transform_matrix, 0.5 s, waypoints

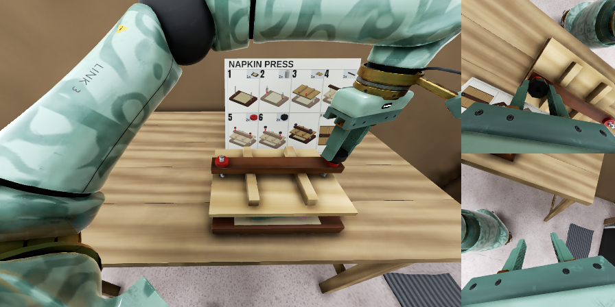R 363 -341 148, 34 25 -91, 87 -45 20, 50. L 552 3 155, -2 2 -100, -81 59 3, 37. Base. Head 34 41. Camera 234 47 358, 62 43 -66, 57 -82 0
right matrix: 0.355 0.872 0.338 0.363 0.859 -0.446 0.251 -0.341 0.369 0.201 -0.907 0.148; gripper: 0.050
left matrix: -0.587 -0.810 -0.015 0.552 -0.810 0.587 0.022 0.003 -0.009 0.025 -1.000 0.155; gripper: 0.037
base: 0.000 0.000 0.000
head: 0.601 0.720

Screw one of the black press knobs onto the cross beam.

right matrix: 0.354 0.872 0.338 0.363 0.859 -0.446 0.251 -0.341 0.369 0.201 -0.907 0.148
left matrix: -0.964 -0.266 -0.005 0.552 -0.266 0.964 0.025 0.003 -0.002 0.025 -1.000 0.156; gripper: 0.034
head: 0.598 0.721
